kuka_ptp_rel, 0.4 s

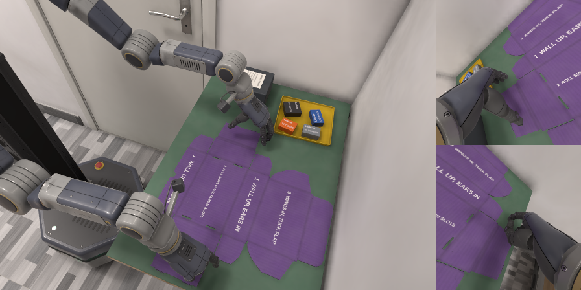R joints 10 49 -15 51 9 -72 4, 662 -226 871, -17 1 -98, 98 -3 -17, 0, tips 33 78 95, 29 110 121, 6 40 64, -10 37 59, -22 38 54. L joints 6 53 -17 44 12 -69 4, 681 187 875, -17 1 -98, -98 4 17, 96, tips 15 12 123, 21 -106 124, 4 -106 125, -13 -107 122, -28 -104 102. Torso joints 622. Base. Camera 778 -391 1605, -19 56 -81, 94 35 2

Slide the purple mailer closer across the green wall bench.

R: PTP_REL {A1 -0.28, A2 -1.47, A3 0.04, A4 -3.50, A5 -0.23, A6 4.89, A7 -0.33}
L: PTP_REL {A1 -0.53, A2 -0.99, A3 0.10, A4 -4.09, A5 -0.14, A6 4.94, A7 -0.41}
